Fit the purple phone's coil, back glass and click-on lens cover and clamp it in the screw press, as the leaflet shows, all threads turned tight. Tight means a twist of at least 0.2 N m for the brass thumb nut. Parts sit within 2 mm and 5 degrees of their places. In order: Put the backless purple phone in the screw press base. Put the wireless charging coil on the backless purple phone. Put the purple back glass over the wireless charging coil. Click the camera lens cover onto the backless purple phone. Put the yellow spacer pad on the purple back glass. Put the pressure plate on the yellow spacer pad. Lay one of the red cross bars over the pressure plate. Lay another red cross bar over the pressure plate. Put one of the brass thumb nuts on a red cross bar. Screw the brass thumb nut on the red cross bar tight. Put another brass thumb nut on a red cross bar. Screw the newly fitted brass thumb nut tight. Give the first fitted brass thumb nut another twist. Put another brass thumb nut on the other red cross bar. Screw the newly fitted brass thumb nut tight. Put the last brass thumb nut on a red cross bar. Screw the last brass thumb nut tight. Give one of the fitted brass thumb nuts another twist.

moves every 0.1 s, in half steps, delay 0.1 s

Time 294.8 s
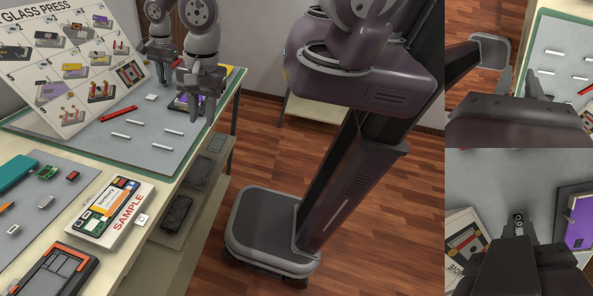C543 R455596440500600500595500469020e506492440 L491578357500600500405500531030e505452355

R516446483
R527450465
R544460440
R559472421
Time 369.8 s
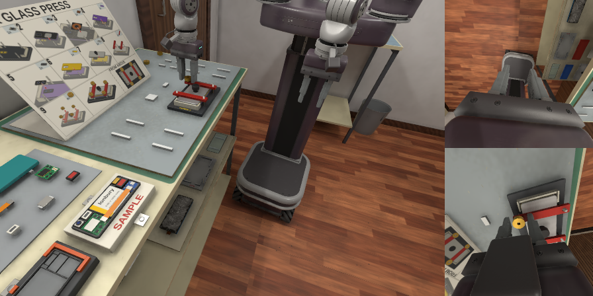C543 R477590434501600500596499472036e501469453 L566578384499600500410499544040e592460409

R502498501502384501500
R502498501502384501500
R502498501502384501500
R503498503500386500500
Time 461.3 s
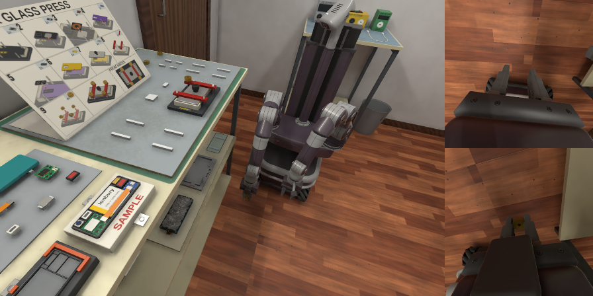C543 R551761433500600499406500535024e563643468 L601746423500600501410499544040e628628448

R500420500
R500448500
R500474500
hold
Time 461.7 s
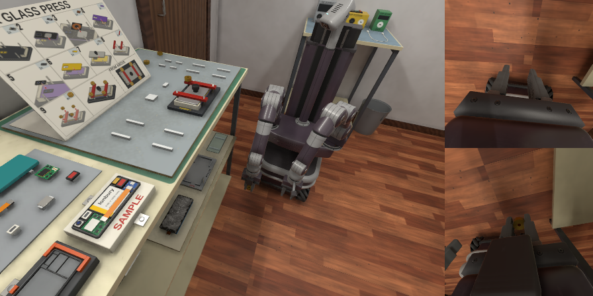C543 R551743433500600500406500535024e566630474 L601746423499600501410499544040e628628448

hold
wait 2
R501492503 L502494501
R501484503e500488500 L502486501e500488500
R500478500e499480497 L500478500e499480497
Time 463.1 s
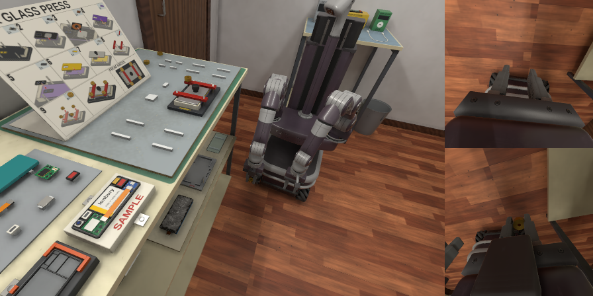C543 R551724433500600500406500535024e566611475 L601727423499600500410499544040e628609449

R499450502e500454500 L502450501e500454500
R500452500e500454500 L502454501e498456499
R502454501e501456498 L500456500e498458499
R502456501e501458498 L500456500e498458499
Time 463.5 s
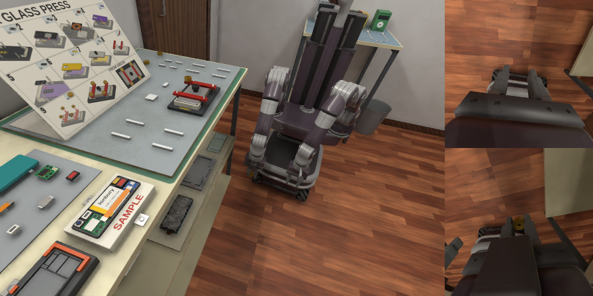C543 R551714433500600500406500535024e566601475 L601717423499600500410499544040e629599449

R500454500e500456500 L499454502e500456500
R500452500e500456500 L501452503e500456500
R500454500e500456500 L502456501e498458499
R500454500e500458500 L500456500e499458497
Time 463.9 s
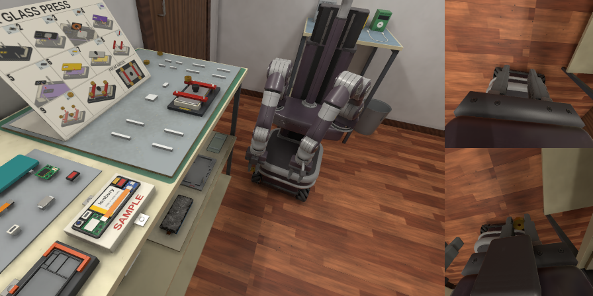C543 R551704433500600500406500535024e566592475 L601707423499600500410499544040e629589449

R500456500e499458497 L500456500e498458499
R501454503e501456498 L502454501e500458500
R501454503e500456500 L500454500e500458500
R500456500e500460500 L500458500e498460499
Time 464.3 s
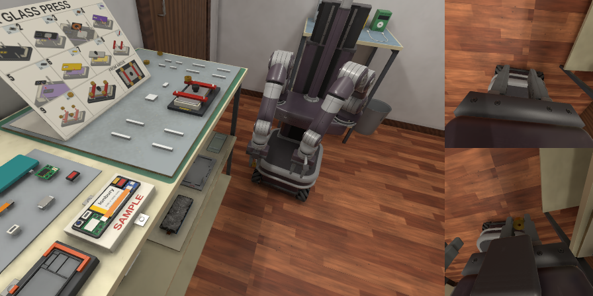C543 R551695433500600500406500535024e566582475 L601698423499600500410499544040e629580449

R500460500e499462497 L500460500e498460499
R500456500e500458500 L502456501e500458500
R502454501e500458500 L501454503e500458500
R502456501e501458498 L501456503e498458499
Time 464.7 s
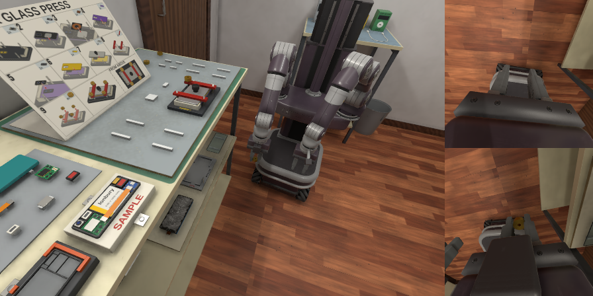C543 R551686433500600500406500535024e566573475 L601689423499600500410499544040e629571449

R502456501e499458497 L500456500e499458497
R500454500e500456500 L500454500e500456500
R500454500e500458500 L502456501e500458500
R499456502e500458500 L502456501e500460500
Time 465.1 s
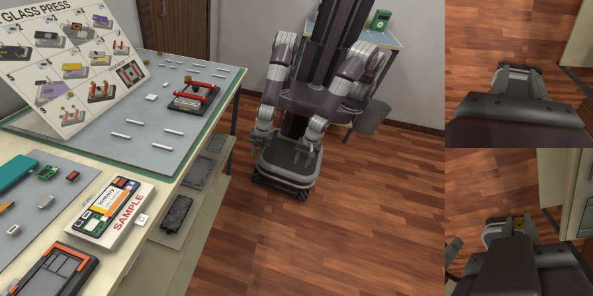C543 R551677433500600500406500535024e566564475 L601680423499600500410499544040e629562449

R501458503e500460500 L500458500e499460497
R502458501e501460498 L500458500e498460499
R502456501e501460498 L501458503e498460499
R502454501e500458500 L502454501e500458500
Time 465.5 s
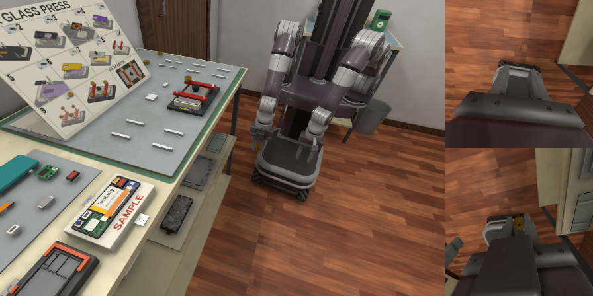C543 R551669433500600500406500535024e566557475 L601672423499600501410499544040e628555449

R500454500e500458500 L502456501e500458500
R500456500e498460499 L500456500e500460500
R499460502e499462497 L499460502e498462499
R501458503e501460498 L499458502e498460499
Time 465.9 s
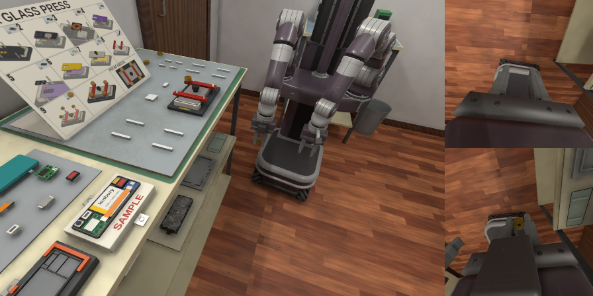C543 R551659433500600500406500535024e566546475 L601662423499600500410499544040e629544449

R502458501e501460498 L502458501e499460497
R502454501e500458500 L502456501e500458500
R500458500e500460500 L502458501e500460500
R500460500e499462497 L500460500e498462499
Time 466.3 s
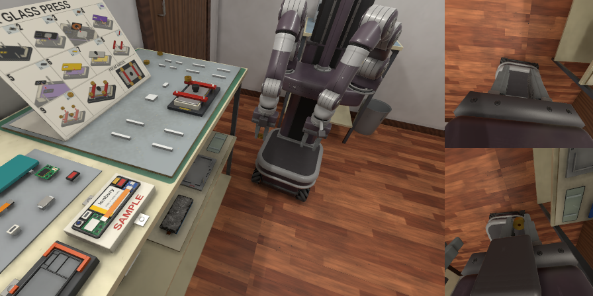C543 R551650433500600500406500535024e566537475 L601653423499600500410499544040e629535449

R501466503e498466495 L502468501e495468496
R502472501e498470495 L501474503e495472496
R502480501e499480497 L501480503e497480497
R502486501e500488500 L500484500e498486499
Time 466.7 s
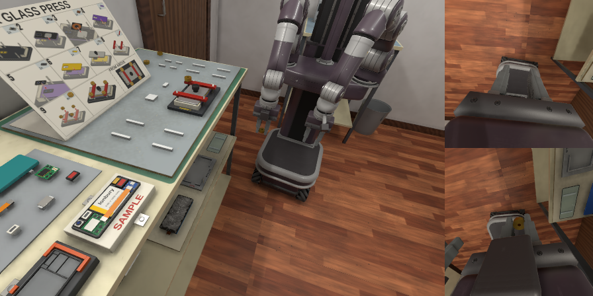C543 R551644433500600500406500535024e566532474 L601647423500600501410499544040e628530448

hold
hold
hold
R499496502
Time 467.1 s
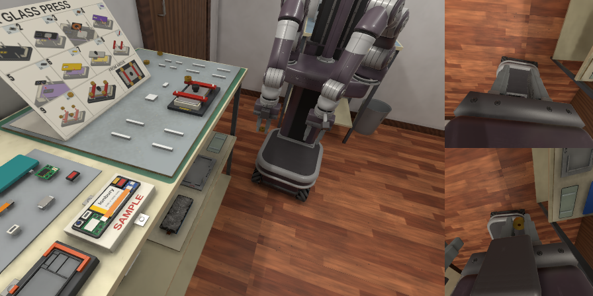C543 R551643433500600500406500535024e566530474 L601646423499600501410499544040e628528448

hold
hold
R502492501 L501494503
R502486501e500488500 L501486503e500490500
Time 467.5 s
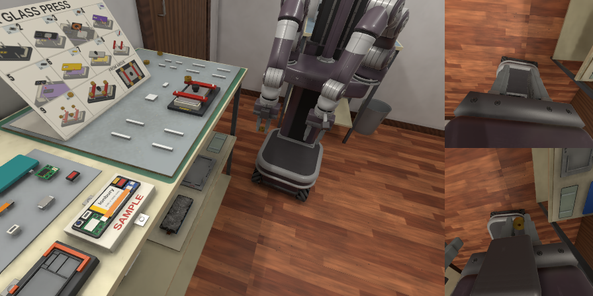C543 R551642433500600500406500535024e566530474 L601646423499600501410499544040e628528448

R501476503e499478497 L500476500e500480500
R502468501e499468497 L500468500e499470497
R502460501e500464500 L502460501e499462497
R502452501e501458503 L502452501e502456501
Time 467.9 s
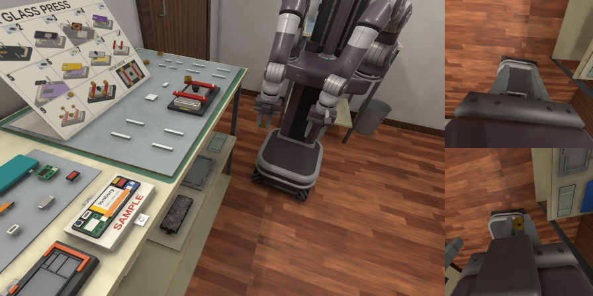C543 R551636433500600500406500535024e566524474 L601639423499600501410499544040e628521448

R499446502e500454504 L502448501e503456503
R499450502e501456503 L501450503e503456503
R500456500e500460500 L501456503e500460500
R502460501e499462497 L500462500e499464497
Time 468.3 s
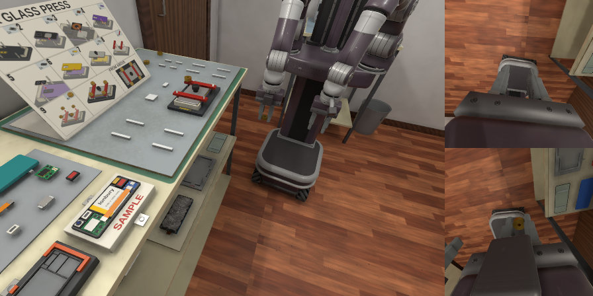C543 R551627433500600500406500535024e566516475 L601630423499600500410499544040e629514449

R502460501e501462498 L502462501e499464497
R502460501e501462498 L502460501e498462499
R502458501e500460500 L501458503e500460500
R502458501e500460500 L501458503e500462500
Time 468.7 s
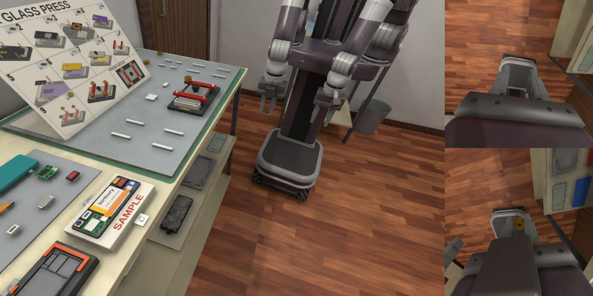C543 R551619433500600500406500535024e566508475 L601622423499600500410499544040e629506449

R501458503e500462500 L502460501e500462500
R501460503e500462500 L500460500e499462497
R499460502e499462497 L502460501e499462497
R500460500e499462497 L501460503e498462499
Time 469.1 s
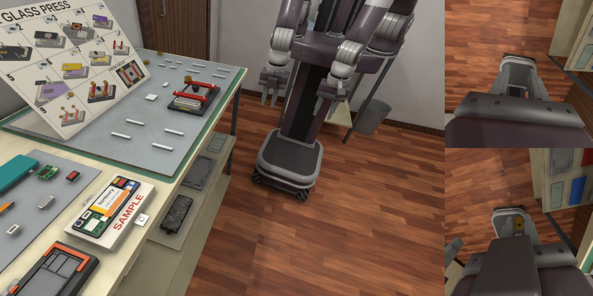C543 R551610433500600500406500535024e566499475 L601613423499600500410499544040e629497449

R502458501e501462498 L501460503e498462499
R502456501e500460500 L502458501e500460500
R502456501e500460500 L502458501e500460500
R501460503e498462499 L502460501e498462499
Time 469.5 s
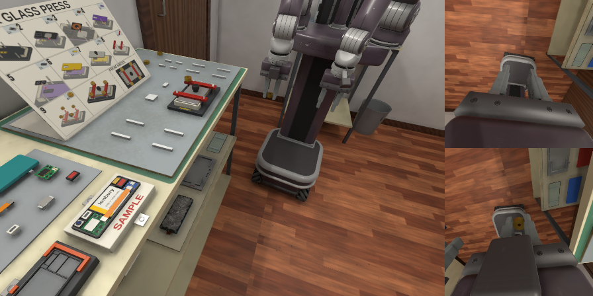C543 R551601433500600500406500535024e566491475 L601605423499600500410499544040e629489449

R501460503e500462500 L499460502e498462499
R501460503e499462497 L499460502e498462499
R502456501e500460500 L501456503e500460500
R502458501e500462500 L502456501e500460500
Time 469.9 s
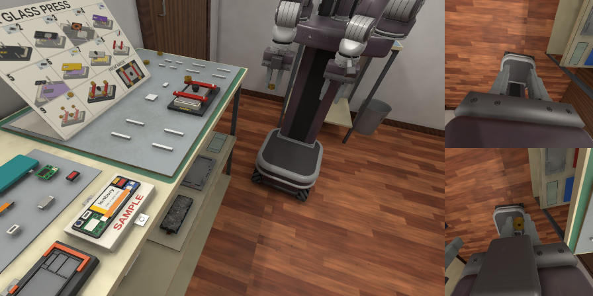C543 R551592433500600500406500535024e566480475 L601595423499600501410499544040e628478449

R502458501e500462500 L502458501e501462498
R501462503e499464497 L502464501e499466497
R500462500e499464497 L502462501e499464497
R500458500e498462499 L501460503e500462500
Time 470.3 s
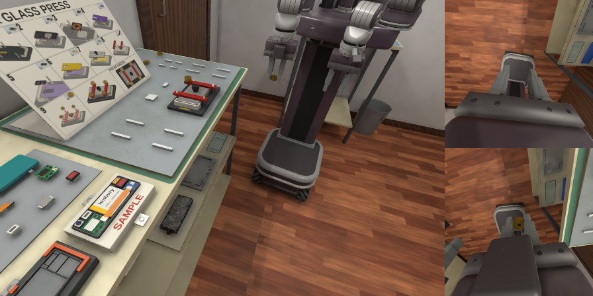C543 R551584433500600500406500535024e566472475 L601587423499600501410499544040e628470449

R501460503e500462500 L501460503e500464500
R501464503e499466497 L502464501e499466497
R501472503e498470495 L502472501e496470494
R502482501e498480495 L502482501e496480494
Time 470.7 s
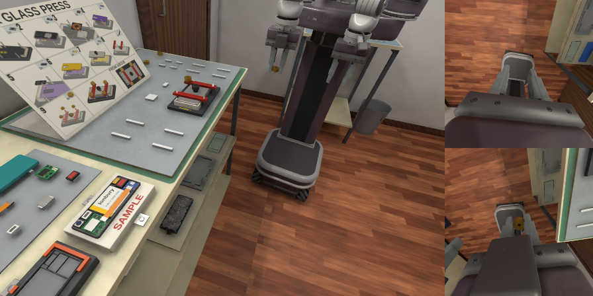C543 R551576433500600500406500535024e566464475 L601580423499600501410499544040e628462448

R502490501
hold
L501496503
hold
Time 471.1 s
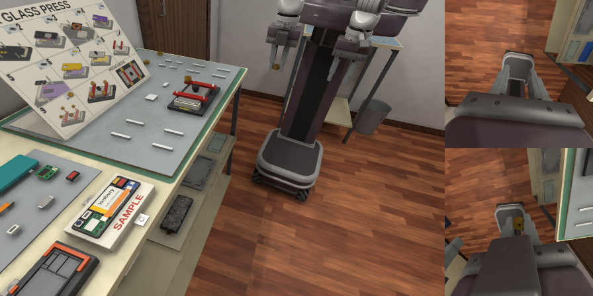C543 R551576433500600500406500535024e566463474 L601579423499600501410499544040e628461448

hold
hold
B505499500
B516496500
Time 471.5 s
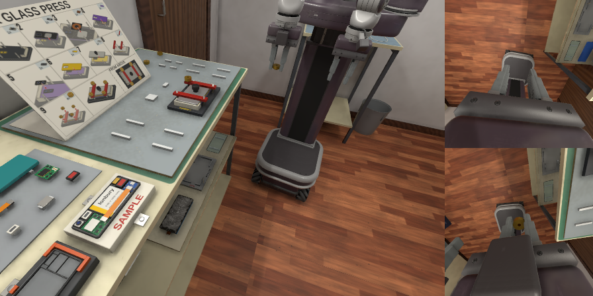C543 R551575433500600500406500535024e565463474 L601579423499600500410499544040e628461448

B529493500
B540490499
B550488499
B555487499
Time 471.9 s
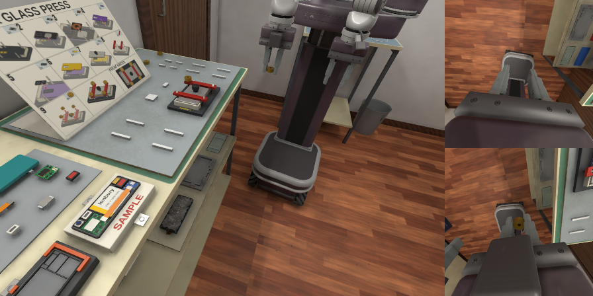C543 R540575421500600500407500536024e555463461 L590579410499600500410499544040e617461435

B557487499
B556487499
B552488499
B544489499
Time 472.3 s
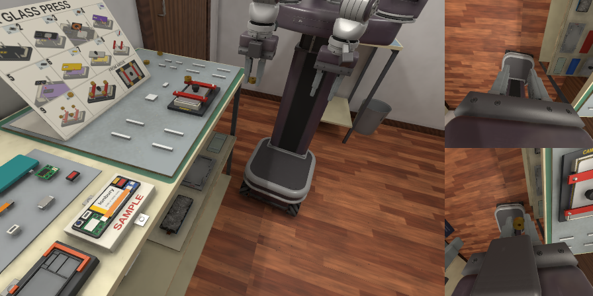C543 R524576401500600500407500536024e539463443 L574579391500600501410499544040e601461416

B535492499
B522495500
B510498500
hold
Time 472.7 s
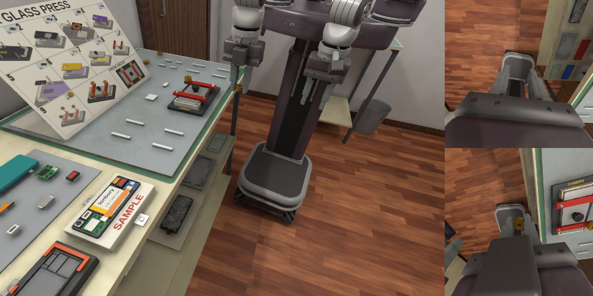C543 R517576393500600500407500536024e533463435 L567579383500600501410499544040e595461408

hold
hold
hold
hold
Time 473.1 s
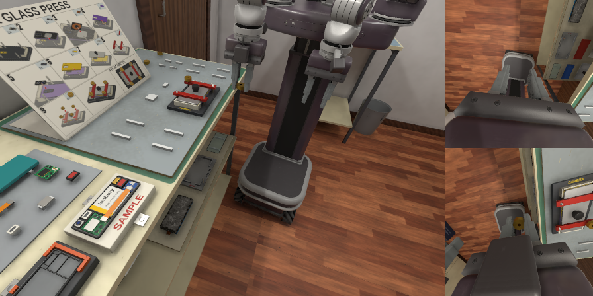C543 R518575394500600500407500536024e532463434 L568579383499600500410499544040e595461408

hold
hold
hold
R496500511500490500500
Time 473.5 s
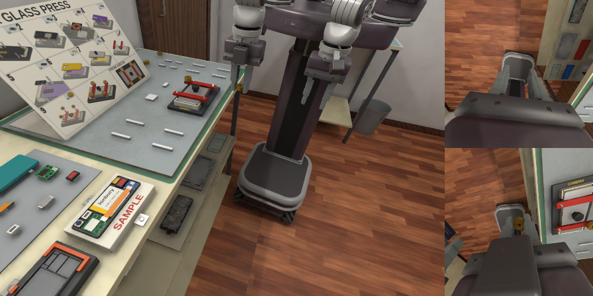C543 R517575393500600500407500536024e532463435 L568579383499600500410499544040e595461408

R490502522500474500500
R479504539499454502500
R470506555499434502500
R462510571501416503500
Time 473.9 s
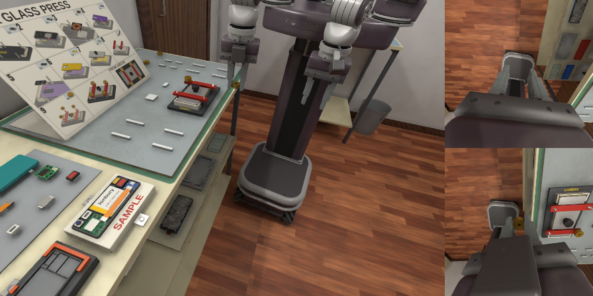C543 R513577401500600499400500504024e529462438 L568579383499600501410499544040e595461408

R457510580501404503500
R455512585501398503500
R455514584501400503500
R462516571503414503500
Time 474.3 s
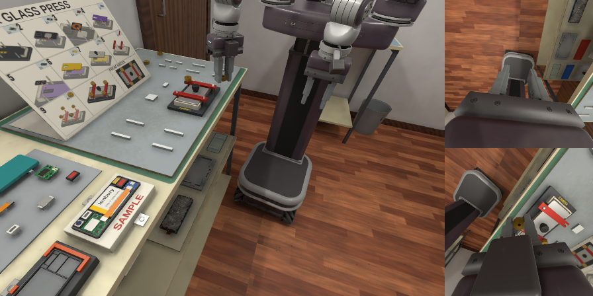C543 R505579416500600499417500444024e524460444 L568579383499600501410499544040e595461408

R471520560504430501500
R480522542502450501500
R489522524499470502500
R496516511
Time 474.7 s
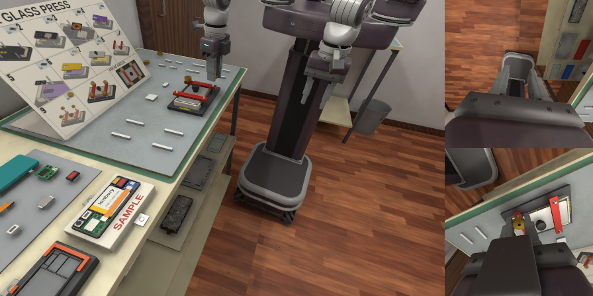C543 R499584427501600500450500413024e517462448 L568579383499600500410499544040e595461408

R500510504500496500500
hold
hold
hold
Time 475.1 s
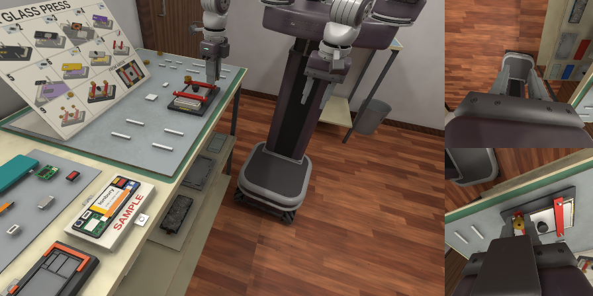C543 R498586427501600500454500411024e516464448 L568579383499600500410499544040e595461408

R502498501
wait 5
R504498501
hold
hold
hold
R504498501
R504500501
R504504501501500503500
R504506501
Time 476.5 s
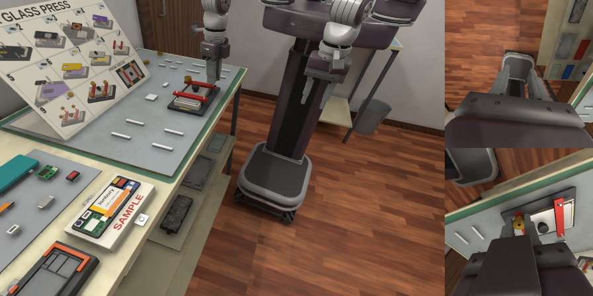C543 R499587427500600500453500412024e516464448 L568579383499600500410499544040e595461408

R504508501
R502510501
R502510501
R502506501
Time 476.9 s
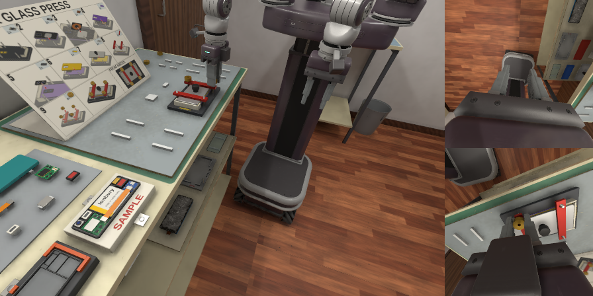C543 R499589427500600500453500412024e515466446 L568579383499600500410499544040e595461408

R504502501
R504500501
hold
hold
R504500501498546499500
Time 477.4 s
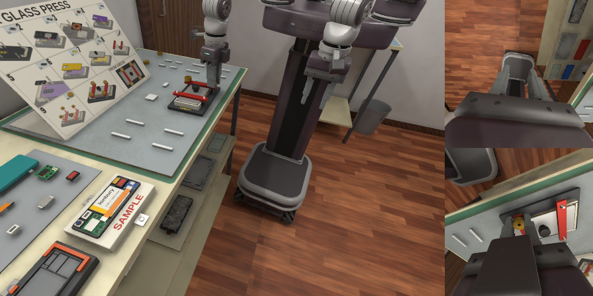C543 R499590427500600500453500412024e515466446 L568579383499600500410499544040e595461408

R502500501498594499500
R502500501498614499500
R504500501498616499500
R504498501498614499500
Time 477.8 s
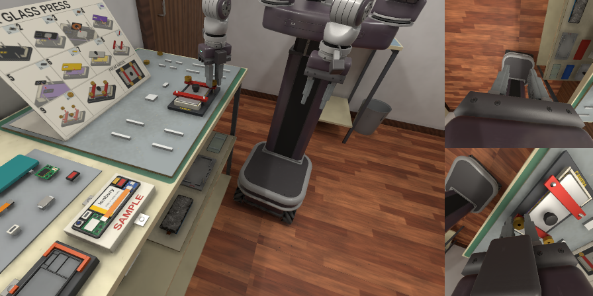C543 R499590427500600500405500468024e515466446 L568579383499600500410499544040e595461408

R504498501498614499500
R503498503498614499500
R503498503498614499500
R505498504499614497500
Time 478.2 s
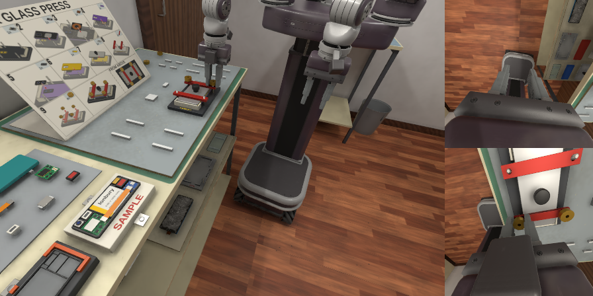C543 R498590427499600500408499539024e515466446 L568579383500600501410499544040e595461408

R506498502499614497500
R506498502499614497500
R506498502498614499500
R506498502498614499500
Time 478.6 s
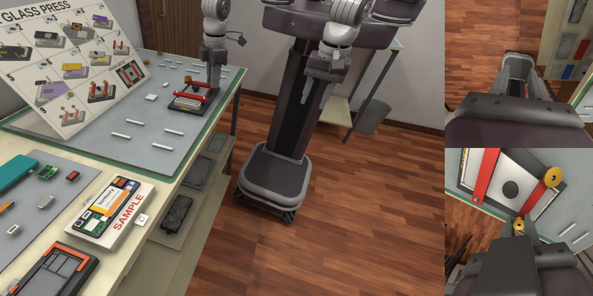C543 R498590427499600501479499598024e515466446 L567579383500600500410499544040e595461408

R506498502498614499500
R506498502496612499500
R506498502496614499500
R506498500498614499500
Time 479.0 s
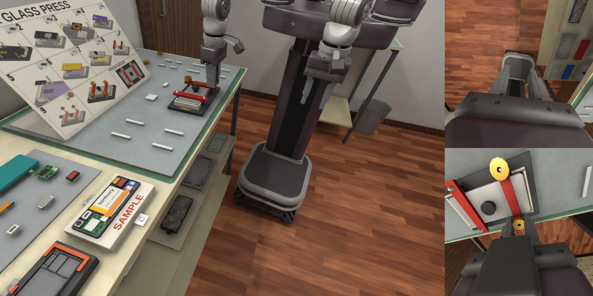C543 R498590428500600500559500581024e515466446 L567579383500600500410499544040e595461408

R506498500498614499500
R506498500498614499500
R504498500498614499500
R504498500498614499500
